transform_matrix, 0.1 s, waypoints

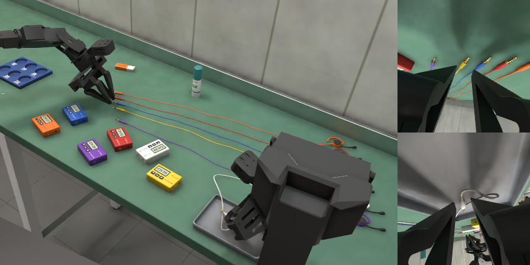R 376 -353 19, 21 63 -74, -95 31 0, 20. L 594 84 35, 12 -64 -76, 98 19 -1, 20. Camera -169 -465 659, 74 27 -62, 41 -91 8
right matrix: -0.231 -0.949 0.213 0.376 -0.708 0.314 0.632 -0.353 -0.667 -0.004 -0.745 0.019; gripper: 0.020
left matrix: -0.147 0.982 0.117 0.594 0.744 0.187 -0.642 0.084 -0.652 -0.007 -0.758 0.035; gripper: 0.020

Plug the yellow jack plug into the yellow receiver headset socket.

right matrix: -0.230 -0.950 0.211 0.376 -0.710 0.312 0.632 -0.353 -0.666 -0.005 -0.746 0.019
left matrix: -0.139 0.984 0.112 0.594 0.740 0.179 -0.648 0.064 -0.658 -0.007 -0.753 0.019
